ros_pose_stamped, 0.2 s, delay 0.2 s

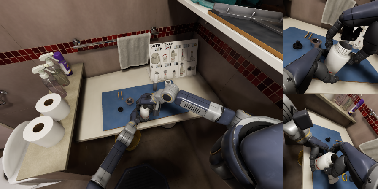R 449 -126 914, 3 -2 -100, 61 79 0, 52, tips 16 13 125, 24 79 125, 7 80 126, -10 43 56, -22 42 51. L 452 -128 839, 21 -81 -55, -97 -25 0, 71, tips 15 -4 125, 24 -89 126, 6 -90 126, -10 -41 66, -21 -39 60. Base. Head -14 52. Camera 105 -20 1520, 60 -15 -79, -24 -97 0
right_pose: {position: {x: 0.4489, y: -0.1255, z: 0.9138}, orientation: {x: 0.324, y: 0.946, z: -0.005, w: 0.020}}
right_gripper: {position: 0.0517}
right_thumb: {thumb_x: 0.0157, thumb_y: 0.0126, thumb_z: 0.1245}
right_index: {index_x: 0.0243, index_y: 0.0789, index_z: 0.1254}
right_middle: {middle_x: 0.0066, middle_y: 0.0796, middle_z: 0.1258}
right_ring: {ring_x: -0.0101, ring_y: 0.0429, ring_z: 0.0555}
right_little: {little_x: -0.0217, little_y: 0.0415, little_z: 0.0510}
left_pose: {position: {x: 0.4516, y: -0.1281, z: 0.8395}, orientation: {x: 0.697, y: -0.537, z: 0.377, w: 0.292}}
left_gripper: {position: 0.0706}
left_thumb: {thumb_x: 0.0152, thumb_y: -0.0038, thumb_z: 0.1248}
left_index: {index_x: 0.0237, index_y: -0.0892, index_z: 0.1258}
left_middle: {middle_x: 0.0061, middle_y: -0.0895, middle_z: 0.1257}
left_ring: {ring_x: -0.0098, ring_y: -0.0406, ring_z: 0.0659}
left_little: {little_x: -0.0211, little_y: -0.0393, little_z: 0.0595}
base: {forward: 0.0000, left: 0.0000, turn_left: 0.000}
head: {pan: -0.246, tilt: 0.908}

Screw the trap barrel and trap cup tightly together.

right_pose: {position: {x: 0.4491, y: -0.1258, z: 0.9143}, orientation: {x: 0.324, y: 0.946, z: -0.005, w: 0.020}}
right_gripper: {position: 0.0520}
right_thumb: {thumb_x: 0.0157, thumb_y: 0.0108, thumb_z: 0.1246}
right_index: {index_x: 0.0243, index_y: 0.0805, index_z: 0.1254}
right_middle: {middle_x: 0.0067, middle_y: 0.0812, middle_z: 0.1258}
right_ring: {ring_x: -0.0105, ring_y: 0.0423, ring_z: 0.0560}
right_little: {little_x: -0.0212, little_y: 0.0415, little_z: 0.0511}
left_pose: {position: {x: 0.4519, y: -0.1280, z: 0.8392}, orientation: {x: 0.697, y: -0.537, z: 0.377, w: 0.292}}
left_gripper: {position: 0.0794}
left_thumb: {thumb_x: 0.0152, thumb_y: 0.0002, thumb_z: 0.1248}
left_index: {index_x: 0.0237, index_y: -0.0937, index_z: 0.1258}
left_middle: {middle_x: 0.0061, middle_y: -0.0940, middle_z: 0.1257}
left_ring: {ring_x: -0.0098, ring_y: -0.0406, ring_z: 0.0660}
left_little: {little_x: -0.0208, little_y: -0.0394, little_z: 0.0597}
base: {forward: 0.0001, left: 0.0001, turn_left: 0.000}
head: {pan: -0.243, tilt: 0.908}
